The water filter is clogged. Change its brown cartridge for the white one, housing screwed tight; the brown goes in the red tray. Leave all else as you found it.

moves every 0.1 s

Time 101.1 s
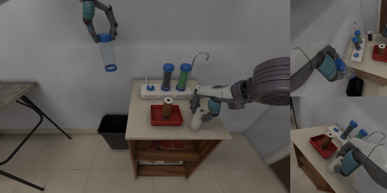C541 R557589328500600500467500594029t522532653i531582654m505582654e667524246 L457527380500600500428500430049t521477653i530407654m506408654e362508286

R500498500
R500492500
R500483500
R500473500e499496499
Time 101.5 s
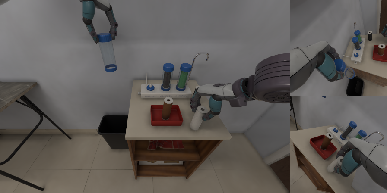C541 R557586328500600500467500594029t522532653i531581654m506582654e667523245 L457527380500600500428500430049t521477653i530407654m506408654e362508286

R498466502500501500500e497491503
R489466513e490479519
R480468526500502499500
R472474537500503499500
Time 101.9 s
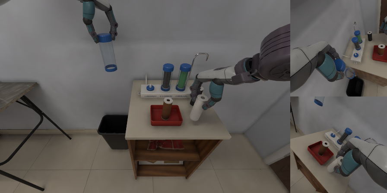C541 R555574331499600500468500595029t522532653i531581654m506582654e664515252 L457527380500600500428500430049t521477653i530407654m506408654e362508286

R469480540500503500500
R468484541500503500500e468467546
R468485541500503500500
R468486541501503500500
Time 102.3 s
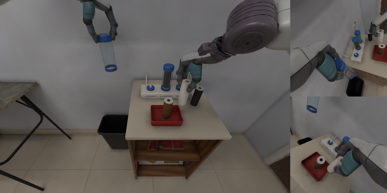C541 R541565349500600499472501596029t522532653i531581654m506582654e651500271 L457527380500600500428500430049t521477653i530407654m506408654e362508286

R468486542501503500500
R468487542501503500500e464481536
R468486542501503501500e464485534
R469487541501503501500e463486532
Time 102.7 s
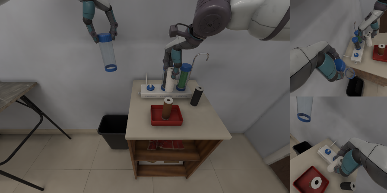C541 R528560366500600499477501597029t522532653i531581654m506582654e636491286 L457527380500600500428500430049t521477653i530407654m506408654e362508286

R469486541501503500500e462486530
R468488542501503500500e460489530
R468491542501503500500e459492529
R471499538502503500500e464497526
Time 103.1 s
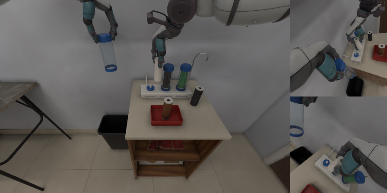C541 R515555384500600499481501598029t521532653i531581654m506582654e619487299 L457527380500600500428500430049t521477653i530407654m506408654e362508286

R477510531
R487520519
R497526508501501501500
R502524501
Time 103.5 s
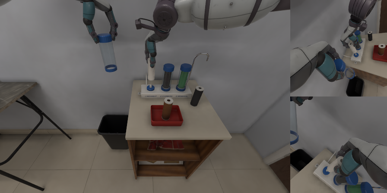C541 R508562392500600499483501598029t521532653i531581654m506582654e611489306 L457527380500600500428500430049t521477653i530407654m506408654e362508286

R502518499501501500500
R501509499t505532490
hold
hold
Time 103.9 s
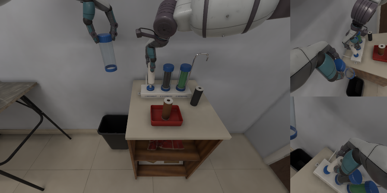C541 R508567392500600500483500599029t522532653i531581654m506582654e611490307 L457527380500600500428500430049t521477653i530407654m506408654e362508286

hold
R499502501
R498505502
R499509501e501510504
